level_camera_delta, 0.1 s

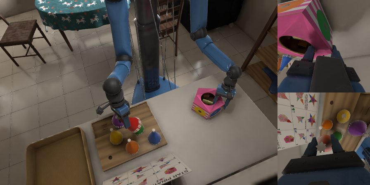R -151 820 356, 9 94 -33, -63 31 71, 46. L 393 1004 527, -18 91 -36, 90 0 -44, 54. Base. Camera 1094, -8 84 54, 100 10 0

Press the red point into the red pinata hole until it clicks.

R549514540509504480497 L513499515500483500490 B500500500
